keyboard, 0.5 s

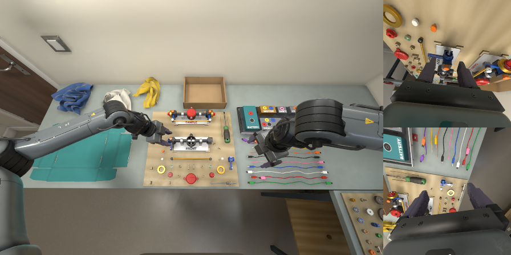R 261 546 135, 0 100 0, 33 0 -94, 94. L -117 669 236, 49 87 -1, 1 0 100, 52. Base. Head 0 66. Camera 769, 0 91 41, 100 0 0

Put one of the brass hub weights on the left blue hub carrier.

L> a2 r30 s10 e15 j1
